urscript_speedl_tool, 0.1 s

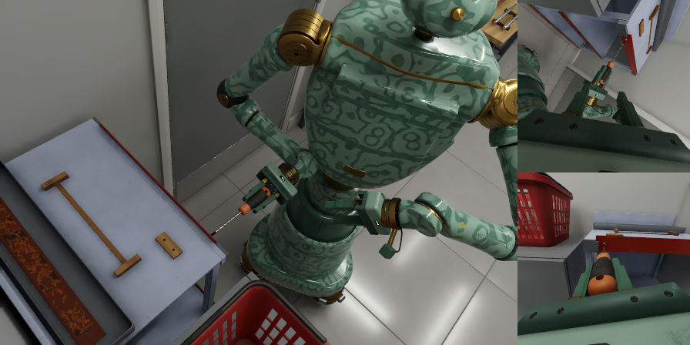R 117 929 551, -70 1 -71, -69 -27 68, 32. L 295 802 466, -74 60 29, -59 -79 12, 50. Base. Camera 1838, 12 81 57, 99 -14 0

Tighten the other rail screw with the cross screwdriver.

speedl(in_tool([-0.003, 0.005, -0.002, 0.01, 0.02, -2.25]), a=5) # right
rq_move(203) # right
speedl(in_tool([0.000, 0.000, 0.000, 0.00, 0.00, 0.00]), a=5) # left
rq_move(139) # left
set_base([0.000, 0.000, 0.00])
